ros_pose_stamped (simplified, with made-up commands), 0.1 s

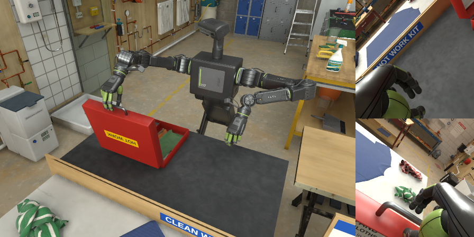R 703 -239 402, 17 1 -98, 98 -1 17, 34, tips 15 22 125, 23 71 125, 6 71 125, -10 40 66, -21 39 60. L 429 246 183, 1 0 -100, -99 16 -1, 21, tips 15 -29 124, 24 -65 125, 6 -64 125, -10 -40 66, -22 -39 60. Base. Camera 1448 457 996, -74 -37 -56, -45 89 1
right_pose: {position: {x: 0.7034, y: -0.2386, z: 0.4022}, orientation: {x: 0.709, y: 0.700, z: 0.065, w: 0.058}}
right_gripper: {position: 0.0339}
right_thumb: {thumb_x: 0.0145, thumb_y: 0.0224, thumb_z: 0.1246}
right_index: {index_x: 0.0233, index_y: 0.0712, index_z: 0.1250}
right_middle: {middle_x: 0.0059, middle_y: 0.0715, middle_z: 0.1252}
right_ring: {ring_x: -0.0098, ring_y: 0.0403, ring_z: 0.0660}
right_little: {little_x: -0.0210, little_y: 0.0393, little_z: 0.0598}
left_pose: {position: {x: 0.4288, y: 0.2457, z: 0.1828}, orientation: {x: -0.647, y: 0.762, z: -0.001, w: 0.004}}
left_gripper: {position: 0.0205}
left_thumb: {thumb_x: 0.0147, thumb_y: -0.0289, thumb_z: 0.1243}
left_index: {index_x: 0.0238, index_y: -0.0646, index_z: 0.1250}
left_middle: {middle_x: 0.0060, middle_y: -0.0642, middle_z: 0.1251}
left_ring: {ring_x: -0.0101, ring_y: -0.0400, ring_z: 0.0662}
left_little: {little_x: -0.0215, little_y: -0.0391, little_z: 0.0598}
base: {forward: 0.0000, left: 0.0000, turn_left: 0.000}

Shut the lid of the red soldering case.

right_pose: {position: {x: 0.7049, y: -0.2391, z: 0.3942}, orientation: {x: 0.709, y: 0.700, z: 0.065, w: 0.058}}
right_gripper: {position: 0.0337}
right_thumb: {thumb_x: 0.0147, thumb_y: 0.0228, thumb_z: 0.1237}
right_index: {index_x: 0.0233, index_y: 0.0707, index_z: 0.1250}
right_middle: {middle_x: 0.0059, middle_y: 0.0710, middle_z: 0.1251}
right_ring: {ring_x: -0.0098, ring_y: 0.0404, ring_z: 0.0653}
right_little: {little_x: -0.0216, little_y: 0.0393, little_z: 0.0595}
left_gripper: {position: 0.0208}
left_thumb: {thumb_x: 0.0151, thumb_y: -0.0296, thumb_z: 0.1244}
left_index: {index_x: 0.0244, index_y: -0.0649, index_z: 0.1251}
left_middle: {middle_x: 0.0060, middle_y: -0.0643, middle_z: 0.1252}
left_ring: {ring_x: -0.0101, ring_y: -0.0399, ring_z: 0.0662}
left_little: {little_x: -0.0213, little_y: -0.0391, little_z: 0.0598}
base: {forward: 0.0001, left: -0.0001, turn_left: 0.000}
